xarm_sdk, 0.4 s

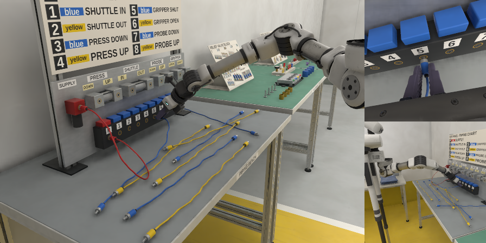R 959 -107 85, 70 -1 -71, -1 -100 0, 14. Base. Camera 231 880 488, 50 -80 -33, -85 -53 -3
arm.set_servo_cartesian([959.1, -106.9, 85.3, -179.9, -44.7, -0.6])
arm.set_gripper_position(105)
base.move(0.0, 0.0, 0.0)

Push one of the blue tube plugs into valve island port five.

arm.set_servo_cartesian([971.8, -107.6, 85.4, -180.0, -44.9, -0.6])
arm.set_gripper_position(0)
base.move(0.1, 0.0, 0.0)
